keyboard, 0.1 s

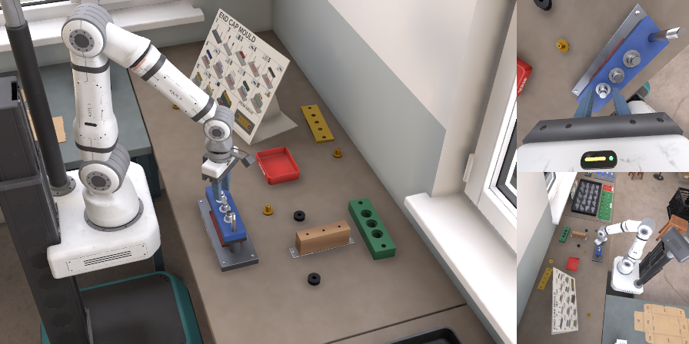R -103 1153 1279, -1 100 1, -46 0 -89, 35. Base. Camera 2015, 0 65 76, 100 0 0

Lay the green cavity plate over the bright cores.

> d12 r11 s1 k1 e1 z37
